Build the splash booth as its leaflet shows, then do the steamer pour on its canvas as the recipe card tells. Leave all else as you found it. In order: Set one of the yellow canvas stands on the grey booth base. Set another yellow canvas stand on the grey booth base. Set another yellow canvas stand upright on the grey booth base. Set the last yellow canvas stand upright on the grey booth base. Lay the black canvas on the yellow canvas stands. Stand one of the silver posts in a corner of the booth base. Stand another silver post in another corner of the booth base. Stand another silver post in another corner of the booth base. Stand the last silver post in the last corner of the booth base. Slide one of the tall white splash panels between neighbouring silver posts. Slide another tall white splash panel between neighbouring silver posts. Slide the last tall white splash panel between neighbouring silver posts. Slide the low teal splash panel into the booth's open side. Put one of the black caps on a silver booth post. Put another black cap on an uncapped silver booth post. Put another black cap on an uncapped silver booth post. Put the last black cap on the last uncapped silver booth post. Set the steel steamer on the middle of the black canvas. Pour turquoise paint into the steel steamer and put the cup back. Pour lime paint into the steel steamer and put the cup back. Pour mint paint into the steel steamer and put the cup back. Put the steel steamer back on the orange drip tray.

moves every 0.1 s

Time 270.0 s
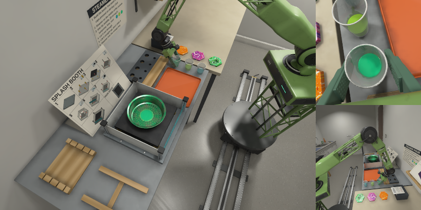C558 R539730480552582475457500410063e558576480

hold
hold
hold
hold
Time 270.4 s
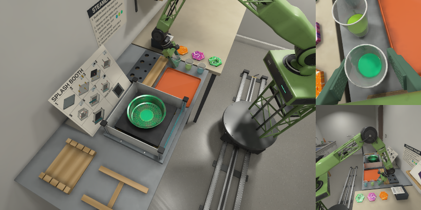C558 R539730480552582475457500410072e558576480

hold
hold
hold
hold
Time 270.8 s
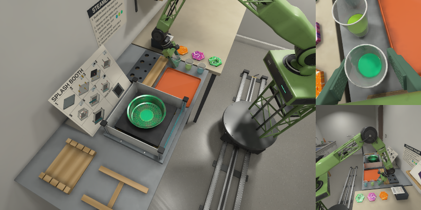C558 R539730480552582475457500410072e558576480

hold
hold
hold
hold
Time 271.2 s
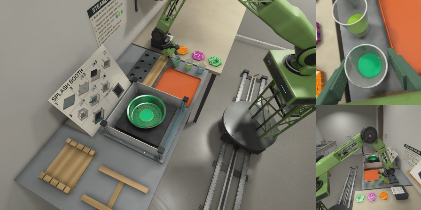C558 R539730480552582475457500410072e558576480

hold
hold
hold
hold
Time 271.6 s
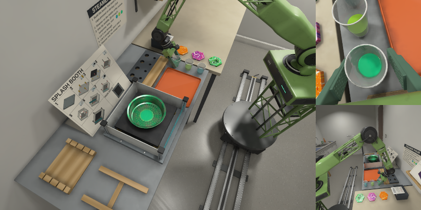C558 R539730480552582475457500410072e558576480

hold
hold
hold
hold
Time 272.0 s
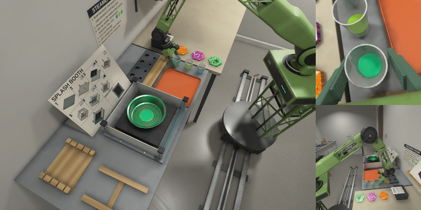C558 R539730480552582475457500410072e558576480

hold
hold
hold
hold
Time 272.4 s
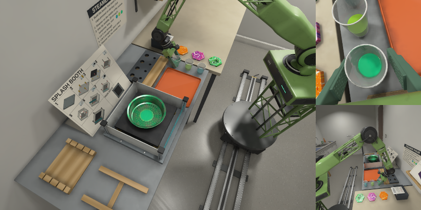C558 R539730480552582475457500410072e558576480

hold
hold
hold
hold
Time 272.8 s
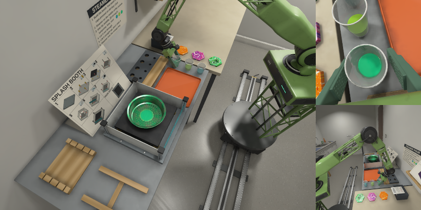C558 R539730480552582475457500410072e558576480

hold
hold
hold
hold
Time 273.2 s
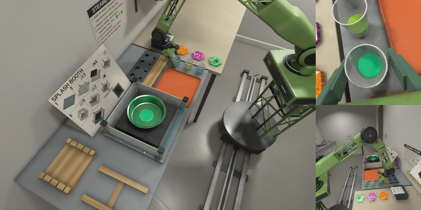C558 R539730480552582475457500410072e558576480

hold
hold
hold
hold
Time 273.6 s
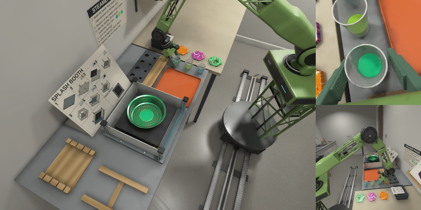C558 R539730480552582475457500410072e558576480

hold
hold
hold
hold
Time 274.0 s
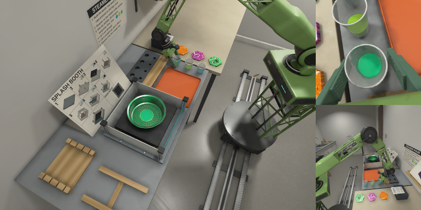C558 R539730480552582475457500410072e558576480

hold
hold
hold
hold
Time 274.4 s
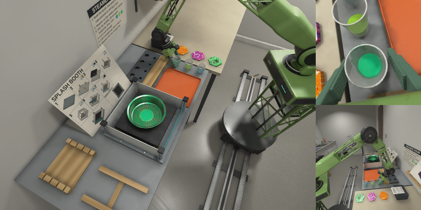C558 R539730480552582475457500410072e558576480

hold
hold
hold
hold
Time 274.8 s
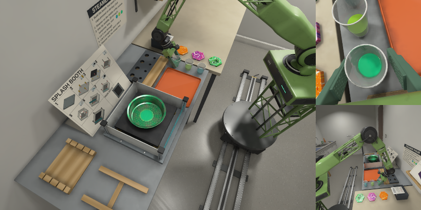C558 R539730480552582475457500410072e558576480

hold
hold
hold
hold
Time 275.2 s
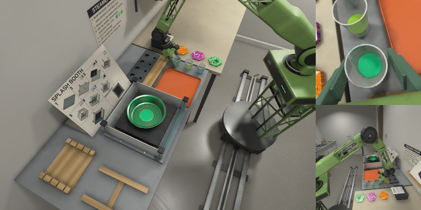C558 R539730480552582475457500410072e558576480

hold
hold
hold
hold
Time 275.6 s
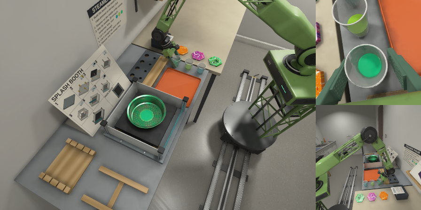C558 R539730480552582475457500410072e558576480

hold
hold
hold
hold
